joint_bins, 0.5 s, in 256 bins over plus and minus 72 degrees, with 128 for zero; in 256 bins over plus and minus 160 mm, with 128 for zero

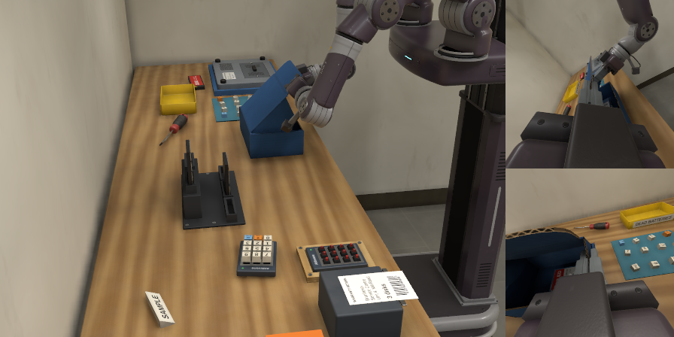R joints -19 21 92 64 18 -73 0, 500 -107 944, 97 2 -26, 1 -100 -2, 7. L joints 17 46 61 46 -103 -96 -21, 460 84 1021, 4 -100 0, -68 -3 -73, 2. Torso joints 794. Base. Camera 715 1567 1496, -8 -90 -44, -100 10 -2

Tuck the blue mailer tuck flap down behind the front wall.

128 128 128 128 128 128 128 74 128 128 128 128 128 128 128 1 128 128 128 128
